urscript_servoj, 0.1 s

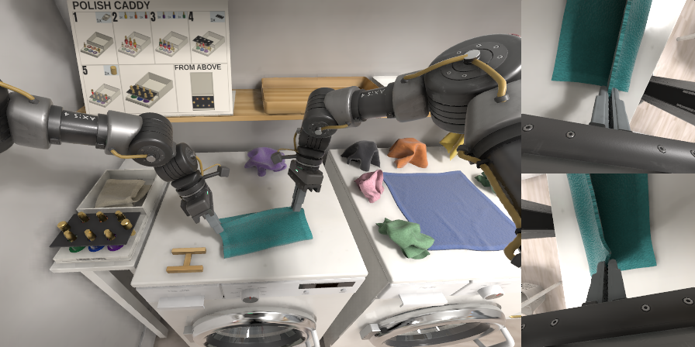R joints 110 12 -129 82 -52 45 -117, 533 -127 79, -33 19 -93, 94 19 -29, 3. L joints 108 22 -124 103 -41 26 -81, 483 91 65, -21 -35 -91, -94 -19 30, 3. Torso joints 704. Base. Head -3 41. Camera 135 -5 558, 75 -4 -66, -5 -100 0
servoj([1.9118, 0.2172, -2.2591, 1.4378, -0.9123, 0.7864, -2.0337]) # right
rq_move(248) # right
servoj([1.8800, 0.3788, -2.1567, 1.7900, -0.7097, 0.4552, -1.4068]) # left
rq_move(249) # left
set_torso([0.704])
set_base([0.000, 0.000, 0.0000])
set_head([-0.0521, 0.7204])

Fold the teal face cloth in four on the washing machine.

servoj([1.8757, 0.1464, -2.3128, 1.2828, -0.9347, 0.8928, -2.1107]) # right
rq_move(253) # right
servoj([1.8506, 0.3551, -2.1728, 1.6838, -0.7126, 0.5386, -1.4584]) # left
rq_move(252) # left
set_head([-0.0506, 0.7195])
